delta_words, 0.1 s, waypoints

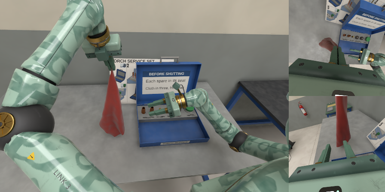R 54 464 406, -93 35 -6, -7 -1 100, 40. L -109 274 446, 12 94 31, 99 -14 3, 2. Base. Camera 688, 4 69 73, 100 -5 0

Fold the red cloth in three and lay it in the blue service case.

R left 2 down 1 away 1 tipright 1 L left 2 down 1 tipaway 0 close 2 B493479526
